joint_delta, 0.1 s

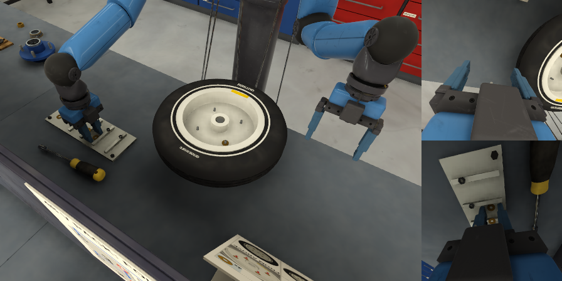R joints -5 32 47 0 -80 -86, 611 -173 25, 0 0 -100, 100 0 0, 27. L joints 36 3 118 9 -109 -32, 415 421 183, 25 0 -97, 0 -100 0, 94. Torso joints 822. Base. Camera 881 382 638, -55 -32 -77, -53 85 3

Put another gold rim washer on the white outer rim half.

R500504482500514503500 L500500500500500500501 B500500500
